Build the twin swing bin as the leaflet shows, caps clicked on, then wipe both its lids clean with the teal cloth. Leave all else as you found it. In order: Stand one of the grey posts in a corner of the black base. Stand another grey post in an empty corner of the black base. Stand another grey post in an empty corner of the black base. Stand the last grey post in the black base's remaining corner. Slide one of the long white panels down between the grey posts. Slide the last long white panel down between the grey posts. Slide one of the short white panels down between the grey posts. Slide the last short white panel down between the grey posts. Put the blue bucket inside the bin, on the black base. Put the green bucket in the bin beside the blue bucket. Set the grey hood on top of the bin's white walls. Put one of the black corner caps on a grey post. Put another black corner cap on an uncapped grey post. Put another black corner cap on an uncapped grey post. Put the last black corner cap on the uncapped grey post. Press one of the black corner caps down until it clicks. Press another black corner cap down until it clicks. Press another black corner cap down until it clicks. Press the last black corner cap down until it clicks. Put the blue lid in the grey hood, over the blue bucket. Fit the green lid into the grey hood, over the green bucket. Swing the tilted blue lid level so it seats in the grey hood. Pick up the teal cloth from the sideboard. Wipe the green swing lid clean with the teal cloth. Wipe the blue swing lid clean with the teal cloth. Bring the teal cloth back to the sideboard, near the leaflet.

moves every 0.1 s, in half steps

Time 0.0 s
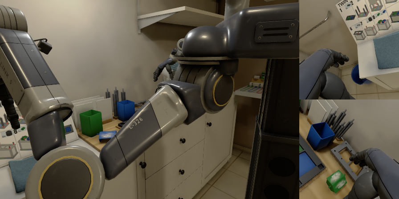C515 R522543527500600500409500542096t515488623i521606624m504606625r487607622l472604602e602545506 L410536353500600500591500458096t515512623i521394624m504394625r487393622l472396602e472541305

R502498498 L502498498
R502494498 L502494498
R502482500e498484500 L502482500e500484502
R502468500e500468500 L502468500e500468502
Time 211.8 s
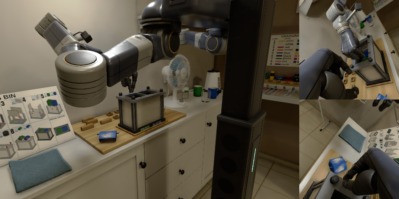C515 R476546472501600502429502430000t514539625i517550625m507544569r490541561l479540556e551480541 L450520434515595528456531416017t515476624i516430625m507457574r490460566l479461559e468510341

R448492558m500500504l500499503
R440498564r500499503e486530497
R442500562m500500502l500500502e479520491
R455500545
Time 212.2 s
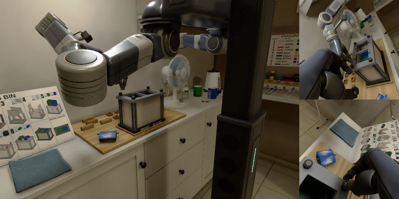C515 R462545487502600501429502430000t514539625i517550625m507543573r490540565l479539559e548486540 L450520434514595528456531416017t515476624i516430625m507457574r490460566l479461559e468509341

R472498530
R489498515
hold
R504498500t501504499m500500501
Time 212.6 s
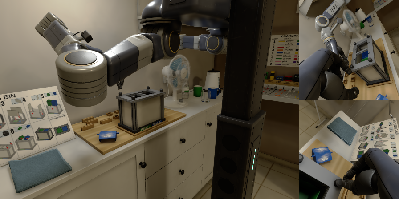C515 R459545489501600501429502430000t514539625i517550625m507543574r490540566l478539560e546488540 L450520434514595528456531416017t515476624i516430625m507457574r490460566l479461559e468510341

hold
Rt501503499
hold
Ri500502500
hold
hold
hold
hold
hold
hold
hold
hold
hold
hold
hold
Rt501503499
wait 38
Rm500500499
hold
hold
hold
hold
hold
hold
hold
hold
hold
hold
hold
hold
hold
hold
hold
hold
hold
hold
hold
hold
Rl500500499
Ri500501500
Rt501504499
hold
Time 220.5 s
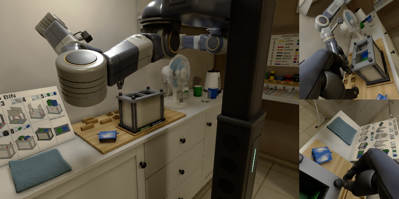C515 R459545489501600501429502430000t514539625i518550625m507543574r490540566l479539559e546487540 L450520434514595528456531416017t515476624i516430625m507457574r490460566l479461559e468510341

Rt501503499i500502500
Rl501500501
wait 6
Rl500500499
hold
hold
hold
hold
hold
R504510500
R506522500
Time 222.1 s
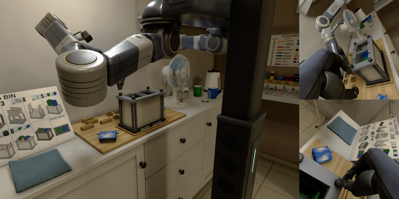C515 R459547489501600502429502430000t514539625i518550625m507543574r490540566l479539559e546488540 L450520434514595528456531416017t515476624i516430625m507457574r490460566l479461559e468510341

R504526500
R504524500
R504522500
R504520500t501504499i500501500e498508500
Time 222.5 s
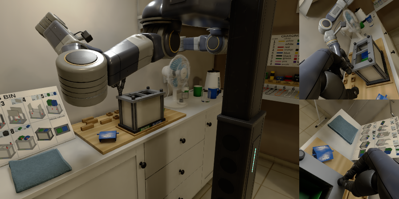C515 R459550489501600501429501430000t513539624i518550625m507543574r490540566l479539559e546491540 L451520434514595528456531416017t515476624i516430625m507457574r490460566l479461559e468509341

R504522500t502513497i501494497m500500498r500501498l500500499e498504498
R504516502m500500497r500500497l500500498
R504502502t502513498m500500497l500500497
R506486504m500500497r500500497
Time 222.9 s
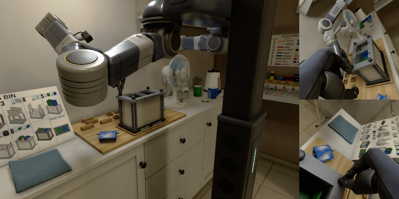C515 R459550489501600502429502430000t513541625i518549625m507543571r491540563l479539556e546490539 L450520434514595528456531416017t515476624i516430625m507457574r490460566l479461559e468509342

R517474513t502502499i499502500
R532468526m500500501r499501501l500500501
R553478547i498501500m500500503r500500503l500500502e554492527
R568490562i499500500m500500504l500500503e572496531
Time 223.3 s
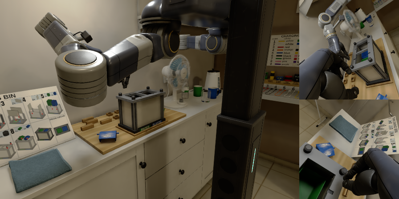C515 R465545495501600502429502430000t513539625i517550625m507543571r490540563l479539557e553488543 L450520434514595528456531416017t515476624i516430625m507457574r490460566l479461559e468509341

R575498569r500500502e578502529
R573500569t502505499r500500502e582508525
R573500569t502511497i501493498m500500499r499500500e579512519
R573498569t502507499i500497499m500500497r500500498l500500498e577508513
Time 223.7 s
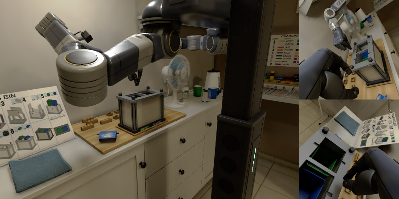C515 R483545513501600501429502430000t513540625i517550625m507543573r490540565l478539559e572489549 L450520434514595528456531416017t515476624i516430625m507457574r490460566l479461559e468509341

R573498567t502506499e579512509
R568500564t502503499i501500500m499500500r500500499l501500499e568510504
R553500549t502502499i500501500m500500502r500500501l501500501e550506501
R536500532t502503499i501500500r500500502e532506500
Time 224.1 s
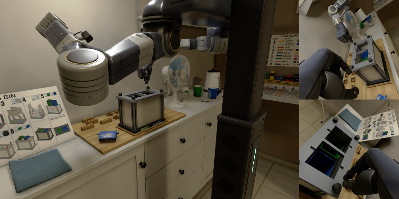C515 R495545525501600501429501430000t513539625i517550625m506543572r490540564l479539558e587491550 L451520434514595528456531416017t515476624i516430625m507457574r490460566l479461559e469509341

R517500515m500500502l500500502e514502497
Rt502503499i500501500
Rr500500501
R502498500t501503499
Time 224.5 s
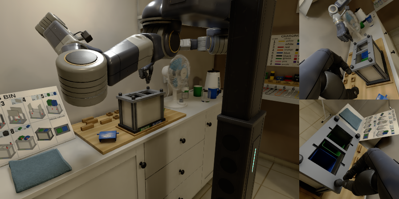C515 R496545526501600501429502430000t514539625i518550625m506543574r490540566l479539559e589491550 L450520434514595528456531416017t515476624i516430625m507457574r490460566l479461559e468509341

Rt501503499i499502500
hold
hold
Rm500500501
Ri500502500
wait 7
Rt501503499
hold
hold
hold
Ri500502500m500500499
Rt501504499
hold
hold
hold
hold
Rt501503499
hold
hold
Rt501504499i500502500
Rr500500499
hold
hold
hold
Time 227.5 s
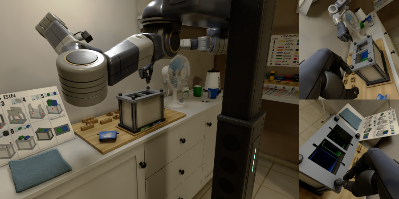C515 R496545526501600501429502430000t513539624i518550625m506543574r490540565l478539559e589491550 L450520434514595528456531416017t515476624i516430625m507457574r490460566l479461559e468509341

hold
Rt501503499
hold
hold
Rt501504499l500500499
hold
Rm500500499
Ri500502500
hold
Rt501503499
hold
hold
Rt501504499
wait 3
Ri500502500
hold
Rt501503499
hold
hold
Rt501504499
Rr500500499
Rm500500499
Ri500502500
hold
hold
Rt501503499
hold
hold
Rt501504499i500502500
Ri500502500
Ri500502500l500500499
Ri500502500
hold
Rt501503499
Rl501500500
hold
Rt501504499i500502500
Ri500502500r500501500
Ri500502500
Ri500502500
Ri500502500
Rt501503499
hold
hold
Ri500502500
Rt501504499i500502500r500500499
Ri500502500m500500499
Ri500502500
Ri500502500
Ri500502500
Ri500502500
Ri500502500
hold
hold
Rt501503499
hold
hold
Ri500502500
Ri500502500
Ri500502500l500500499
Ri500502500
Ri500502500
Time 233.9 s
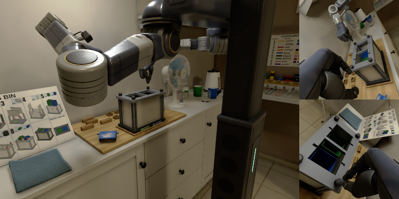C515 R496545526501600501429502430000t513539624i519549625m506543571r490541563l479539557e589491550 L450520434514595528456531416017t515476624i516430625m507457574r490460566l479461559e468510341

Ri500502500
Ri500502500
Ri500502500
Ri500502500
Ri500502500
Ri500502500
Ri500502500
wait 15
R502512498
R502522498
R504526498
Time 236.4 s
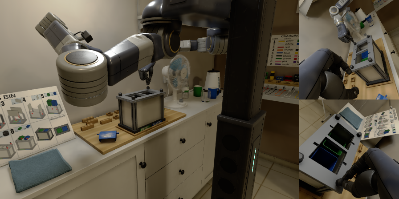C515 R496548526501600501429502430000t513539624i519549625m506543571r490541563l479539557e589493550 L450520434514595528456531416017t515476624i516430625m507457574r490460566l479461559e468510341

R504524498
R504522498
R502520500t501506498i500500499
R504522502t502513498i500496498m500500499r500500499
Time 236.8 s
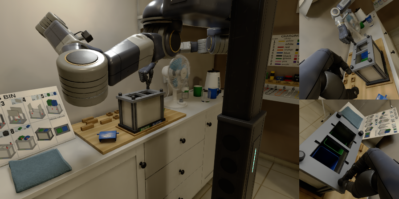C515 R496550526501600501429501430000t513539624i519549625m506543571r490541563l479539557e589495550 L451520434514595528456531416017t515476624i516430625m507457574r490460566l479461559e468509341

R504518502m500500498r499501498l500501499
R502504502t502513498i500495498m500500497l500501498e498496500
R504490500t503513497r500501498e500486500 Le500498498
R511476491t503502500i499503501m500500499r500500499e510482501
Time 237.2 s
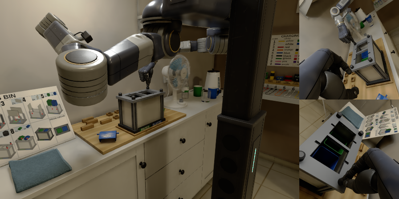C515 R497549526502600502429502430000t512541625i518549625m506543568r490541561l478540555e589493550 L450520435515595528456531416017t515476624i516430625m507457574r490460566l479461559e468509341

R524466476t503501499m500500502r500499502l501499502
R545474457i499502500m500500504r500499503l500499503
R562490440t502508497i500493497e548490493
R566498436t503513496i501488496m500500499r500501499l500500499e553486490
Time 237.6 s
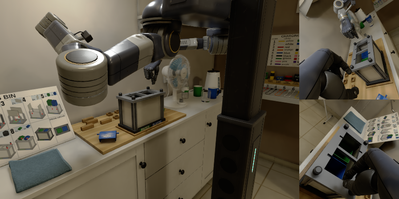C515 R507545516501600502429502430000t513540625i517549625m506543572r490540563l478539558e597490549 L451520434514595528456531416017t515476624i516430625m507457574r490460566l479461559e468509341

R562500440t502503500i499500500e547486489
R547500453m500500499r499500500l501500500e540490491
R532500468t503504499i500499500m500500502r500499502l501500502
R517500485t503505498i501496499
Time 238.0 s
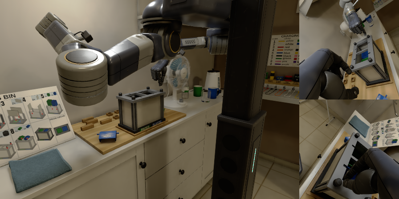C515 R516545507501600502429502430000t513541625i517552626m506543571r490540563l479539557e605487547 L451520434514595528456531416017t515476624i516430625m507457574r490460566l479461559e468509341

Ri501496499
Rt502505498r500500499l500500499
Rt502506498m500500499
R502500498i501496498m500500498r500501498l500500498
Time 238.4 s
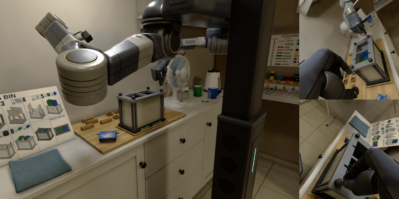C515 R516545507501600501429502430000t513541624i517551626m506543571r490540563l479539557e606488547 L450520434514595528456531416017t515476624i516430625m507457574r490460566l479461559e468509341

Rr500501498
R502500498m500500498
R502500498i500496499l500501499
R502500498r500500499
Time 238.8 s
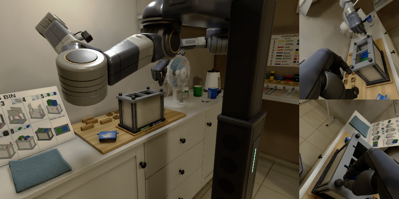C515 R516545507501600501429502430000t513542624i517552626m506543569r490541561l478540556e606488547 L451520434514595528456531416017t515476624i516430625m507457574r490460566l479461559e468509341

Rm500500499
Rt502504498
hold
R502506500i501496498
R504516500i501497499
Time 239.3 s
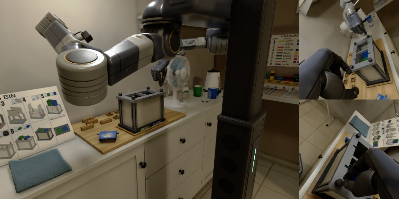C515 R516546507501600501429502430000t513541624i517551625m506543568r490541561l478540555e606488547 L451520434514595528456531416017t515476624i516430625m507457574r490460566l479461559e468509341

R504524500
R504524500
R502522500
R504520498t502506499i501496498
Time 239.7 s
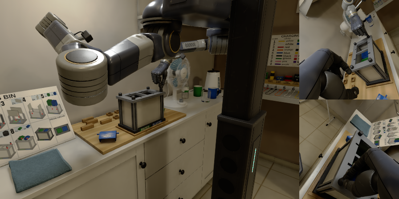C515 R516550507501600501429501430000t513541624i518551626m506543568r490541561l478540555e606491547 L451520434514595528456531416017t515476624i516430625m507457574r490460566l479461559e468509341

R504524500t502512498i501493497
R504522502i501492497l501500499
R504516502r500500499
R504506502m500500499e502494500
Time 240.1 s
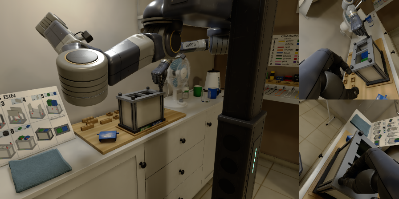C515 R516550506501600502429502430000t513543624i518553626m506543568r490541560l479540555e606491547 L451520434514595528456531416017t515476624i516430625m507457574r490460566l479461559e468509341

R504492502t502510497i500490496
R502474500
R504462498t503507497i500490497
R504464498t503509497i501489497m500501499r500501499l500500499
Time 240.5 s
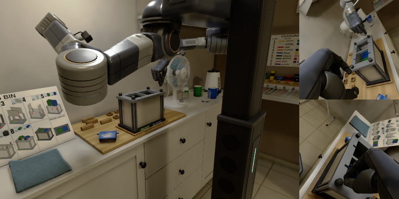C515 R516545507501600502429502430000t512543624i517553626m506543567r490541560l479540554e606488547 L450520434514595528456531416017t515476624i516430625m507457574r490460566l479461559e468509341

R504478498t504510497i502487496m500501498r500501498
Rt504509497i502490496l500501498
R502498500t503508497i501492497l500500499
Rt503501500i499500500m500499502r500499502l500500502
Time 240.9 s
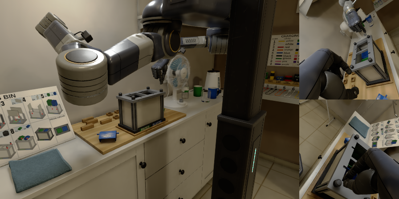C515 R516543507501600501429502430000t512540625i517549625m506544565r490542558l478541553e606487547 L450520434514595528456531416017t515476624i516430625m507457574r490460566l479461559e468509341

R502498498i499502500m500499505r500499504l500499504
Rt503502499m500499506r500499505l501499505
Rt502504499i500499500m500500505r500499504
Rt502503499i500501500m500500503r500500503l500499502
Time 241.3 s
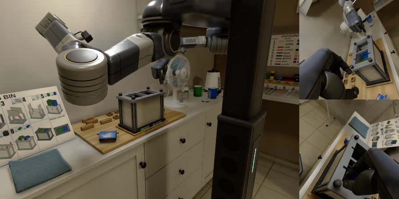C515 R516542506501600501429502430000t513540625i517551625m506543572r490540564l479540558e606487547 L451520434514595528456531416017t515476624i516430625m507457574r490460566l479461559e468509341

R502500500m500500502r500500502l500499502
Rt502506498i501496499m500501500r499500500l500499500
R506496504498502502500t502506498m500500498r500500498l500501498 L502506502500502502500t500507500i499493500
R519488513496504504500m500500497r500500497l501501498e533504490 L502522504500510506500t500515500i499485500
